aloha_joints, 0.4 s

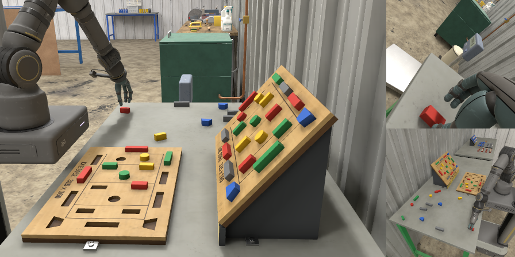R joints -61 30 2 116 108 7 -118, 236 430 47, 0 0 -100, 26 97 0, 36, tips 12 15 104, 18 64 106, 3 64 106. Torso joints 592. Base. Camera 564 -933 433, -4 94 -34, 100 4 -1
[-1.072, 0.519, 0.037, 2.025, 1.880, 0.116, -2.055, 0.45, 0.012, 0.015, 0.104, 0.018, 0.064, 0.106, 0.003, 0.064, 0.106, 0.592, 0.000, 0.000, 0.000]

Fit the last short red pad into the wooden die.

[-1.150, 0.548, -0.047, 2.021, 1.988, 0.156, -2.136, 0.32, 0.012, 0.020, 0.104, 0.018, 0.058, 0.106, 0.003, 0.058, 0.106, 0.592, 0.000, 0.000, 0.000]
